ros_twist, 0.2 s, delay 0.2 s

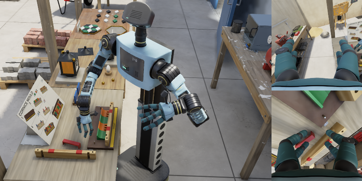R 398 -109 112, 18 18 -97, 9 98 20, 46, tips 19 -31 130, 19 31 131, -19 31 131, -19 -31 131. L 387 368 579, 82 -52 -24, -57 -75 -33, 112, tips 19 66 131, 19 -66 131, -19 -66 131, -19 66 131. Base. Camera 993 926 1368, -56 -56 -62, -73 69 3

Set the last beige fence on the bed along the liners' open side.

right_twist: {linear: {x: 0.212, y: 0.010, z: -0.016}, angular: {x: 0.29, y: 0.16, z: -0.91}}
right_gripper: {position: 0.047}
right_thumb: {thumb_x: 0.000, thumb_y: 0.000, thumb_z: 0.000}
right_index: {index_x: 0.000, index_y: 0.000, index_z: 0.000}
right_middle: {middle_x: 0.000, middle_y: 0.000, middle_z: 0.000}
right_ring: {ring_x: 0.000, ring_y: 0.000, ring_z: 0.000}
left_twist: {linear: {x: 0.000, y: 0.000, z: 0.000}, angular: {x: 0.00, y: 0.00, z: 0.00}}
left_gripper: {position: 0.112}
left_thumb: {thumb_x: 0.000, thumb_y: 0.000, thumb_z: 0.000}
left_index: {index_x: 0.000, index_y: 0.000, index_z: 0.000}
left_middle: {middle_x: 0.000, middle_y: 0.000, middle_z: 0.000}
left_ring: {ring_x: 0.000, ring_y: 0.000, ring_z: 0.000}
cmd_vel: {linear: {x: 0.000, y: 0.000}, angular: {z: 0.00}}
